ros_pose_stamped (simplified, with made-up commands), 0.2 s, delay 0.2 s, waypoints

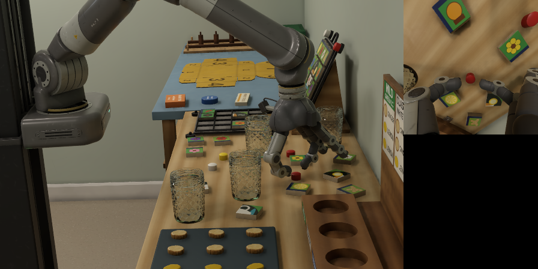R 633 -332 21, 4 3 -100, 81 58 5, 35, tips 0 -31 158, 30 121 161, 0 28 160, -30 125 157. Base. Camera 408 -1765 563, 1 96 -30, 100 -3 -6
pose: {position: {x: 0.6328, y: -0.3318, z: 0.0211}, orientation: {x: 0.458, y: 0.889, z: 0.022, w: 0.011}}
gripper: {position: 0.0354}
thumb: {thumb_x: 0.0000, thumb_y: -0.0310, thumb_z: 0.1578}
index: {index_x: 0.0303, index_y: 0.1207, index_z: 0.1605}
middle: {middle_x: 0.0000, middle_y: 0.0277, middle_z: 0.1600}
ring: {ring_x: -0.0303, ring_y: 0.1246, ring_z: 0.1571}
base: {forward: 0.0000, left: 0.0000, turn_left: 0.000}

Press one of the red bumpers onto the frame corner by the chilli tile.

pose: {position: {x: 0.6328, y: -0.3318, z: 0.0117}, orientation: {x: 0.458, y: 0.889, z: 0.022, w: 0.011}}
gripper: {position: 0.0139}
thumb: {thumb_x: 0.0000, thumb_y: -0.0243, thumb_z: 0.1561}
index: {index_x: 0.0303, index_y: 0.1212, index_z: 0.1595}
middle: {middle_x: 0.0000, middle_y: 0.0180, middle_z: 0.1566}
ring: {ring_x: -0.0303, ring_y: 0.1229, ring_z: 0.1587}
base: {forward: -0.0005, left: 0.0000, turn_left: 0.000}
